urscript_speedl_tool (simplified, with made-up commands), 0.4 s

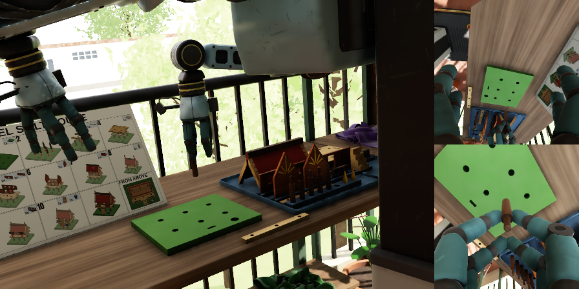R -62 235 940, 2 100 0, 6 0 100, 7, tips 19 -11 130, 19 12 130, -19 6 128, -19 -6 128. L -289 141 717, 14 98 16, -73 0 68, 112, tips 19 66 131, 19 -66 131, -19 -66 131, -19 66 131. Base. Camera 398, -2 23 97, 99 11 0

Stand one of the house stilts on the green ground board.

right: speedl(in_tool([0.147, -0.044, 0.139, 0.00, 0.00, 0.00]), a=5)
right: rq_move(255)
right: set_thumb([0.000, 0.000, 0.000])
right: set_index([0.000, 0.000, 0.000])
right: set_middle([0.000, 0.000, 0.000])
right: set_ring([0.000, 0.000, 0.000])
left: speedl(in_tool([0.001, 0.000, 0.000, 0.00, 0.00, 0.00]), a=5)
left: rq_move(1)
left: set_thumb([0.000, 0.000, 0.000])
left: set_index([0.000, 0.000, 0.000])
left: set_middle([0.000, 0.000, 0.000])
left: set_ring([0.000, 0.000, 0.000])
set_base([0.000, 0.000, 0.000])
